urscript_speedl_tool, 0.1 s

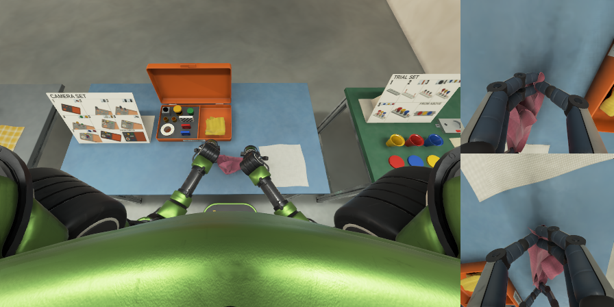R 95 889 301, 0 100 8, -12 8 -99, 0, tips 0 -7 143, 12 6 145, -12 5 145. L -92 913 335, 1 100 -1, -4 1 100, 0, tips 0 6 142, 12 -7 144, -12 -7 145. Base. Head 0 69. Camera 953, 0 93 36, 100 0 0

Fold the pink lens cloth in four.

speedl(in_tool([0.004, -0.023, -0.027, 0.03, -0.01, 0.00]), a=5) # right
rq_move(255) # right
set_thumb([0.000, 0.000, 0.000]) # right
set_index([0.000, 0.000, 0.000]) # right
set_middle([0.000, 0.000, 0.000]) # right
speedl(in_tool([0.007, 0.002, -0.063, -0.14, -0.01, -0.06]), a=5) # left
rq_move(255) # left
set_thumb([0.000, 0.000, 0.000]) # left
set_index([0.000, 0.000, 0.000]) # left
set_middle([0.000, 0.000, 0.000]) # left
set_base([0.000, 0.000, 0.00])
set_head([0.00, 0.00])
